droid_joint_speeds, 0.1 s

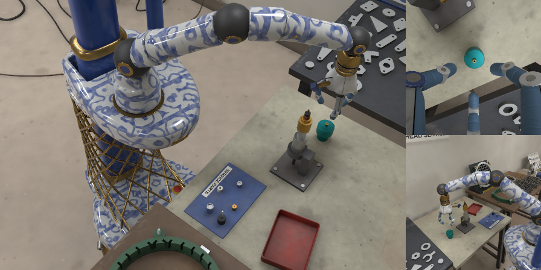R joints -31 50 30 63 -23 72 -76, 460 429 157, -1 1 -100, -71 70 1, 58, tips 0 -37 147, 32 18 146, -32 19 146. Torso joints 499. Base. Camera 983 -476 1213, -49 39 -78, 60 80 2

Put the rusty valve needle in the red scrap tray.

[0.09, -0.31, 0.00, -0.11, 0.15, 0.39, 0.18, 0.59, 0.000, 0.000, 0.000, 0.000, 0.000, 0.000, 0.000, 0.000, 0.000, 0.001, 0.000, 0.000, 0.00]
